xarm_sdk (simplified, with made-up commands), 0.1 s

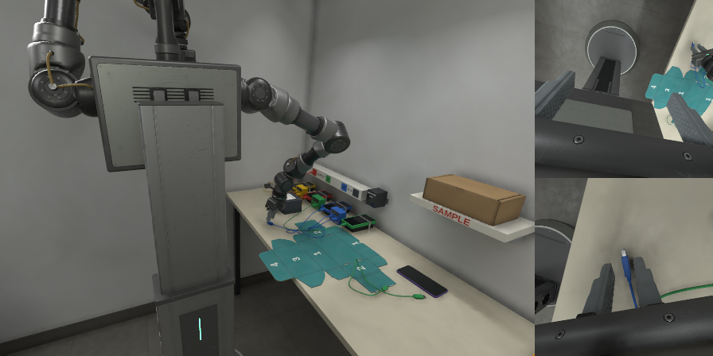R 278 -445 43, 26 16 -95, 51 -86 0, 24. L 260 -58 639, 0 0 -100, 0 -100 0, 110. Base. Camera -791 100 653, 85 -41 -32, -43 -90 3
right.set_servo_cartesian([277.7, -444.7, 43.1, -179.8, -17.9, 30.7])
right.set_gripper_position(187)
left.set_servo_cartesian([260.3, -58.3, 639.3, -179.9, 0.1, 0.0])
left.set_gripper_position(850)
base.move(0.0, 0.0, 0.0)

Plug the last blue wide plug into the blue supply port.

right.set_servo_cartesian([279.3, -445.4, 24.4, -179.9, -17.9, 29.8])
right.set_gripper_position(156)
base.move(-0.1, 0.0, 0.0)
